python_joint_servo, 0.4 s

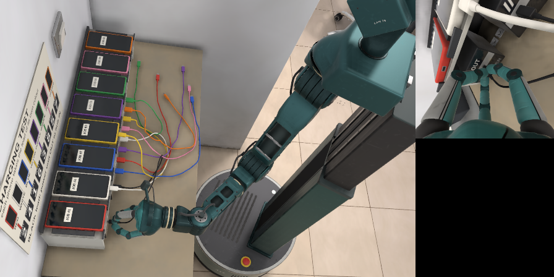R joints -72 16 83 -89 -49 -98, 415 459 68, 76 31 -56, -53 -21 -83, 1, tips 0 -1 148, 11 6 152, -11 6 152. Torso joints 663. Base. Camera 205 733 1228, 7 -49 -87, -89 -41 17
arm.servo_j([-1.249, 0.283, 1.457, -1.551, -0.858, -1.706])
arm.gripper.move(0.001)
arm.move_thumb(0.000, -0.001, 0.148)
arm.move_index(0.011, 0.006, 0.152)
arm.move_middle(-0.011, 0.006, 0.152)
torso.move(0.663)
base.move(0.000, 0.000, 0.000)

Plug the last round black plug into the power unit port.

arm.servo_j([-1.230, 0.303, 1.415, -1.571, -0.840, -1.673])
arm.gripper.move(0.000)
arm.move_thumb(0.000, 0.001, 0.147)
arm.move_index(-0.005, -0.002, 0.144)
arm.move_middle(0.005, -0.002, 0.143)
